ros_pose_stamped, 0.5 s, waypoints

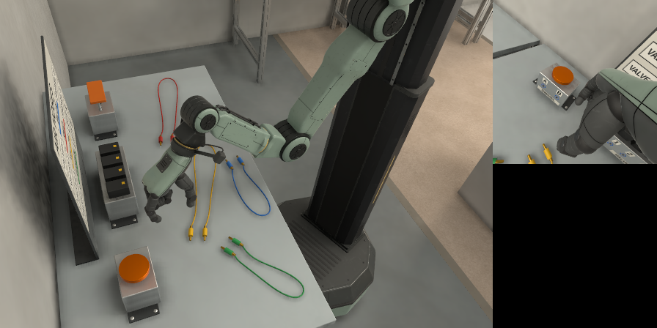R 668 -93 157, -1 14 -99, 98 -18 -4, 48, tips 20 8 149, 20 98 147, 8 53 90, -13 48 80. Base. Camera 995 446 1013, -50 -46 -74, -72 69 5
pose: {position: {x: 0.6677, y: -0.0927, z: 0.1572}, orientation: {x: -0.767, y: -0.637, z: -0.041, w: 0.060}}
gripper: {position: 0.0484}
thumb: {thumb_x: 0.0198, thumb_y: 0.0080, thumb_z: 0.1488}
index: {index_x: 0.0197, index_y: 0.0983, index_z: 0.1465}
middle: {middle_x: 0.0078, middle_y: 0.0526, middle_z: 0.0898}
ring: {ring_x: -0.0131, ring_y: 0.0480, ring_z: 0.0803}
base: {forward: 0.0000, left: 0.0000, turn_left: 0.000}

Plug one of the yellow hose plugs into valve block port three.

pose: {position: {x: 0.6320, y: -0.1081, z: 0.0928}, orientation: {x: -0.809, y: -0.573, z: -0.080, w: 0.104}}
gripper: {position: 0.0224}
thumb: {thumb_x: 0.0216, thumb_y: 0.0265, thumb_z: 0.1286}
index: {index_x: 0.0227, index_y: 0.0788, index_z: 0.1305}
middle: {middle_x: 0.0078, middle_y: 0.0526, middle_z: 0.0897}
ring: {ring_x: -0.0131, ring_y: 0.0480, ring_z: 0.0802}
base: {forward: 0.0000, left: 0.0000, turn_left: 0.001}
